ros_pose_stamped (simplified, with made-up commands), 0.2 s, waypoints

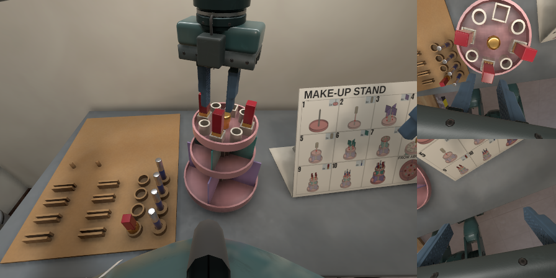R 302 -351 319, -1 -1 -100, -16 -99 1, 110. L 389 -16 315, -1 0 -100, -37 -93 0, 34. Base. Camera 111 0 498, 71 0 -70, 0 -100 0
right_pose: {position: {x: 0.3018, y: -0.3508, z: 0.3194}, orientation: {x: 0.997, y: -0.078, z: -0.004, w: 0.005}}
right_gripper: {position: 0.1100}
left_pose: {position: {x: 0.3894, y: -0.0161, z: 0.3149}, orientation: {x: 0.982, y: -0.189, z: -0.007, w: 0.001}}
left_gripper: {position: 0.0342}
base: {forward: 0.0000, left: 0.0000, turn_left: 0.000}

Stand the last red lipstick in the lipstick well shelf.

right_pose: {position: {x: 0.3019, y: -0.3509, z: 0.3193}, orientation: {x: 0.997, y: -0.078, z: -0.004, w: 0.005}}
left_pose: {position: {x: 0.3787, y: 0.0037, z: 0.3269}, orientation: {x: 0.986, y: -0.167, z: -0.021, w: -0.005}}
base: {forward: 0.0001, left: 0.0000, turn_left: 0.000}
